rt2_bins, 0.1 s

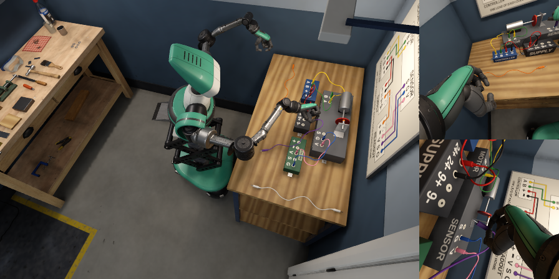R 719 -70 163, 67 -54 -52, 64 77 3, 0, tips 18 38 106, 20 54 108, 6 45 62, -10 43 56, -22 42 51. L 420 388 229, 0 -34 -94, -100 -8 3, 9, tips 17 -30 107, 18 -64 108, 6 -43 75, -10 -40 66, -22 -39 60. Base. Camera 367 -881 1347, -16 48 -86, 99 12 -11

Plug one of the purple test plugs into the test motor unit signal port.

0 136 123 124 123 122 134 254 128 128 128 128 128 128 128 128 128 128 128 128 128 128 128 128 128 128 128 128 128 232 128 128 128 128 128 128 128 128 128 128 128 128 128 128 128 128 128 128
